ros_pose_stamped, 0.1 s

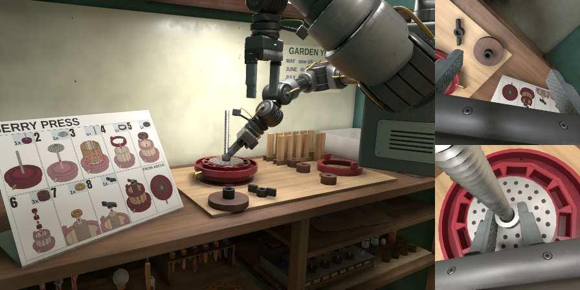R 612 -123 891, 59 35 -73, 51 -86 0, 27. L 362 134 1132, 0 0 -100, 0 100 0, 110. Base. Camera 14 876 1169, 53 -83 -20, -84 -54 2
right_pose: {position: {x: 0.6125, y: -0.1228, z: 0.8914}, orientation: {x: -0.898, y: -0.244, z: -0.355, w: 0.096}}
right_gripper: {position: 0.0273}
left_pose: {position: {x: 0.3625, y: 0.1342, z: 1.1320}, orientation: {x: -0.001, y: 1.000, z: 0.000, w: 0.000}}
left_gripper: {position: 0.1100}
base: {forward: 0.0000, left: 0.0000, turn_left: 0.000}

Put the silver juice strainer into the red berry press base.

right_pose: {position: {x: 0.6126, y: -0.1228, z: 0.8893}, orientation: {x: -0.898, y: -0.244, z: -0.354, w: 0.096}}
right_gripper: {position: 0.0393}
left_pose: {position: {x: 0.3627, y: 0.1342, z: 1.1320}, orientation: {x: -0.001, y: 1.000, z: 0.000, w: 0.000}}
